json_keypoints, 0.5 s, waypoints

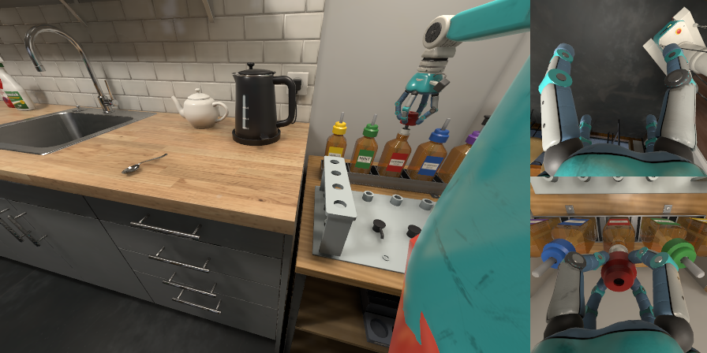R 211 -809 246, 0 -1 -100, 96 -28 1, 38, tips 0 -25 123, 26 0 123, 0 26 123, -26 0 123. L 507 315 291, 0 0 -100, 0 -100 0, 126, tips 0 73 123, 73 0 123, 0 -73 123, -73 0 123. Base. Head -47 33. Camera 137 -65 415, 57 -61 -54, -73 -68 0
{"right": {"points": [210.2, -807.7, 365.6, 183.0, -801.4, 245.3, 238.5, -817.4, 245.8], "thumb": [0.0, -24.9, 123.4], "index": [25.5, 0.0, 123.0], "middle": [0.0, 26.3, 122.9], "ring": [-25.8, 0.0, 122.7]}, "left": {"points": [507.1, 315.1, 410.5, 506.9, 242.0, 290.5, 506.9, 388.1, 290.5], "thumb": [0.0, 72.7, 123.1], "index": [72.8, 0.0, 123.1], "middle": [0.0, -72.8, 123.1], "ring": [-72.8, 0.0, 123.1]}, "base": [0.0, 0.0, 0.000], "head": [-0.821, 0.575]}

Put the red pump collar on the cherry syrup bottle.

{"right": {"points": [209.4, -807.1, 328.6, 189.6, -802.8, 208.4, 230.6, -814.5, 208.8], "thumb": [0.0, -15.0, 119.2], "index": [12.6, 0.0, 118.0], "middle": [1.0, 13.4, 117.9], "ring": [-13.9, 0.0, 117.8]}, "left": {"points": [506.9, 315.3, 410.5, 506.8, 242.2, 290.5, 506.8, 388.3, 290.5]}, "base": [0.0, -0.1, 0.000]}
